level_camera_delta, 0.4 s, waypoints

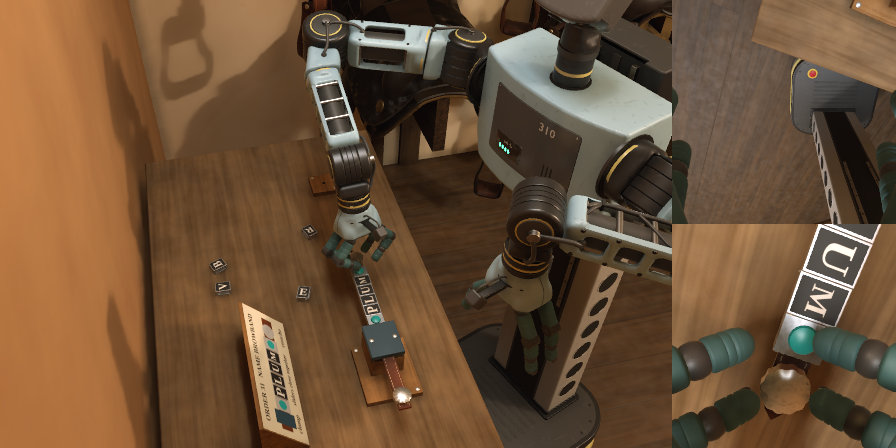R 35 1000 918, 11 98 -18, -84 -1 -54, 26, tips 19 -21 109, 19 21 109, -19 21 109, -19 -21 109. L 232 803 613, 0 100 0, -54 0 84, 112, tips 19 66 131, 19 -66 131, -19 -66 131, -19 66 131. Base. Camera 1071, -1 70 72, 100 1 0

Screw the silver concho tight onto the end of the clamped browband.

R510505516500395499499t500500500i500500500m500500500r500500500 L500500500500500500500 B500500500
